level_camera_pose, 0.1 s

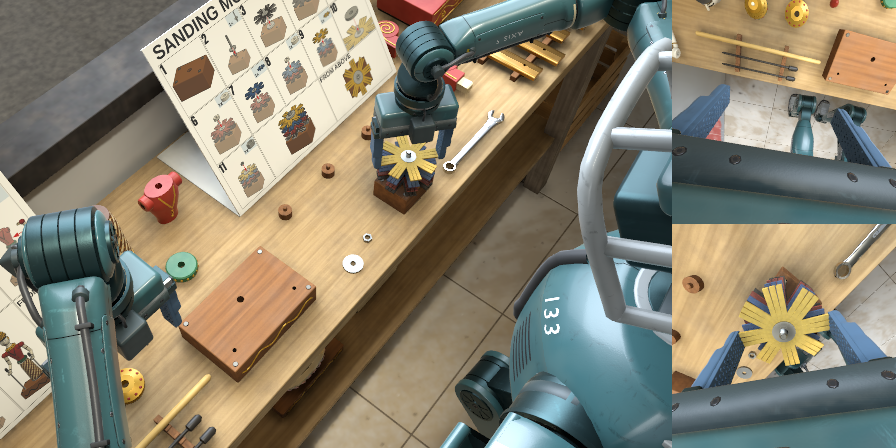R 126 858 706, 0 100 0, 98 0 20, 91. L -203 698 302, 0 100 0, 63 0 78, 110. Base. Camera 952, 1 83 56, 100 -2 0
R531714427500600500598500520091 L449675326500600500563500578110 B500500500

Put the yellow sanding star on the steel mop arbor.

R531715427500600500598500520083
